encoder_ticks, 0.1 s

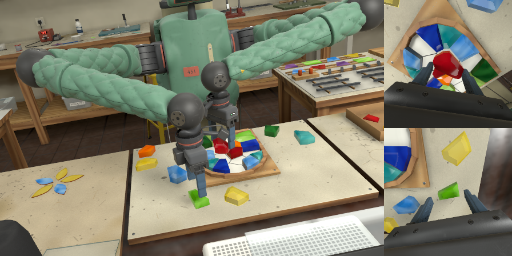R joints 109 35 -111 97 -76 78 -44, 815 -128 858, 0 0 -100, 98 20 0, 75. L joints 109 28 -105 117 102 -77 26, 631 -18 869, 0 0 -100, -85 -52 0, 68. Torso joints 480. Camera 1546 -165 1371, -90 6 -43, 13 98 -13
3285,2445,785,3152,1181,2939,1552,75,3291,2370,852,3377,3210,1167,2349,68,480

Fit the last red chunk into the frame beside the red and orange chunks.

3283,2444,785,3152,1179,2937,1553,75,3290,2370,852,3377,3209,1168,2349,58,480
